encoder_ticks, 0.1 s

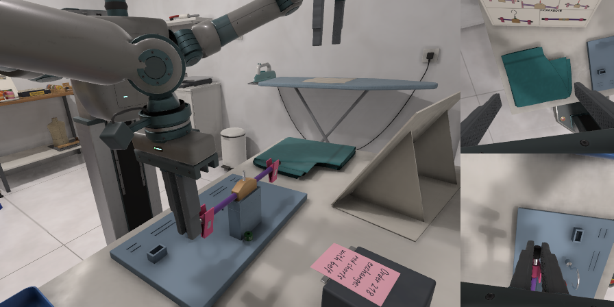R joints 105 45 -115 103 -80 71 -39, 606 -256 123, 0 8 -100, -100 -5 0, 13. L joints 125 54 -101 96 -67 105 -137, 560 369 396, 0 0 -100, 0 -100 0, 128. Torso joints 634. Camera 918 -494 396, -62 70 -36, 76 65 -5
3245,2561,741,3217,1142,2850,1599,13,3474,2660,900,3141,1281,3248,493,128,634

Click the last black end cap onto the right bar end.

3244,2554,743,3219,1142,2850,1607,0,3474,2660,900,3141,1281,3248,493,128,634
